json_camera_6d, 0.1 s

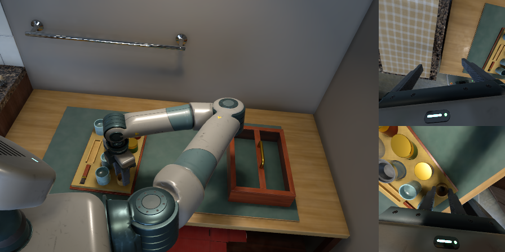R -237 181 1125, -7 68 73, 61 61 -51, 40. L -732 -63 989, -8 68 73, 96 -15 24, 128. Base. Camera 1015, 8 -68 -73
{"right": {"position": [-0.237, 0.181, 1.125], "rotation": [0.786, -0.408, 0.464, 0.613, 0.606, -0.507], "gripper": 0.040}, "left": {"position": [-0.732, -0.063, 0.989], "rotation": [-0.268, -0.718, 0.643, 0.960, -0.145, 0.238], "gripper": 0.128}, "base": [0.000, 0.000, 0.000]}

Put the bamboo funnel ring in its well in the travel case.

{"right": {"position": [-0.238, 0.188, 1.132], "rotation": [0.786, -0.408, 0.464, 0.613, 0.607, -0.506], "gripper": 0.030}, "left": {"position": [-0.732, -0.063, 0.989], "rotation": [-0.268, -0.717, 0.643, 0.960, -0.145, 0.238], "gripper": 0.128}, "base": [0.000, 0.000, 0.000]}
